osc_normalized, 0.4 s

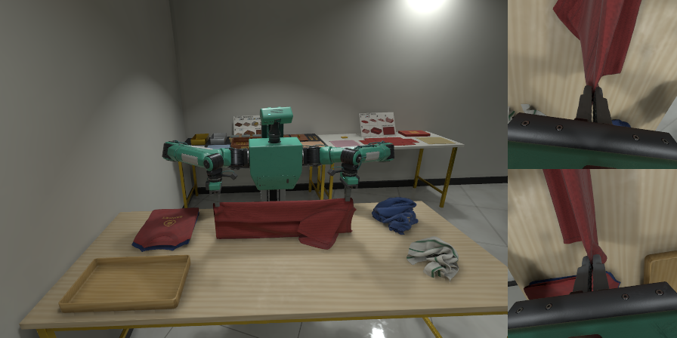R 541 -318 204, 1 0 -100, 100 0 1, 4. L 538 301 203, 1 1 -100, -100 0 -1, 4. Base. Camera 1690 -150 797, -94 1 -35, 2 100 -3

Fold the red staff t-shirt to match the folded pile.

[-0.272, -0.001, 0.261, 0.000, 0.000, 0.000, 1.00, -0.270, -0.002, 0.254, 0.000, 0.000, 0.000, 0.92, 0.000, 0.000, 0.000]
